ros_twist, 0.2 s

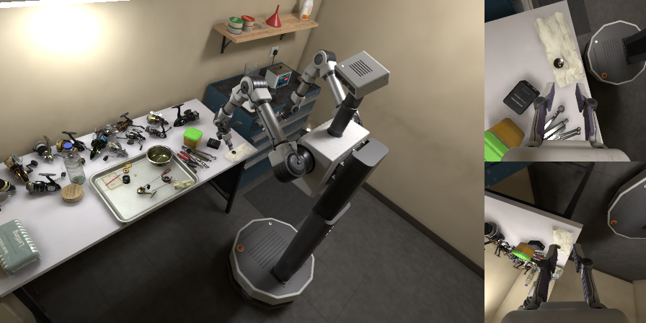R 486 -210 872, 21 52 -83, -93 -16 -34, 28. L 533 68 850, -13 -37 -92, -95 31 1, 38. Camera -225 1028 1940, 40 -60 -70, -69 -70 21

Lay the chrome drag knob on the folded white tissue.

right_twist: {linear: {x: 0.000, y: 0.000, z: 0.000}, angular: {x: 0.00, y: 0.00, z: 0.00}}
right_gripper: {position: 0.028}
left_twist: {linear: {x: -0.010, y: 0.165, z: 0.105}, angular: {x: -0.01, y: 0.00, z: 0.15}}
left_gripper: {position: 0.038}
